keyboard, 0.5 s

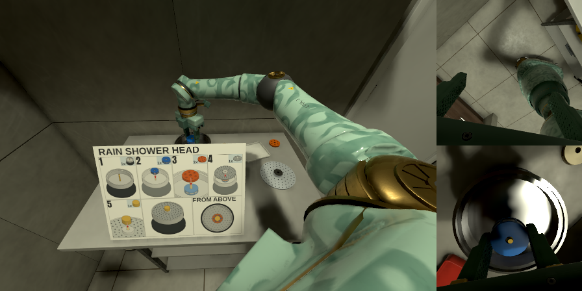R -111 415 507, 0 100 0, 79 0 -61, 46. L -470 196 -132, 0 100 0, 76 0 66, 110. Base. Head -41 42. Camera 547, 0 67 74, 100 0 0

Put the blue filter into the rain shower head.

R> d1 f5 s1 x14
